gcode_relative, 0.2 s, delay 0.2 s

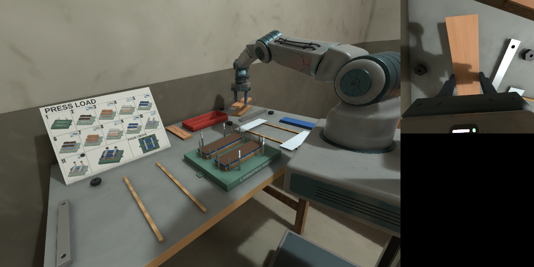R 647 -398 72, 0 1 -100, -99 -13 0, 54. Base. Camera 61 612 404, 63 -65 -42, -75 -66 -10

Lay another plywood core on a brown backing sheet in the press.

G91 G1 X-13.1 Y36.9 Z17.5 A0.1 B-0.3 C-1.8 S43.1
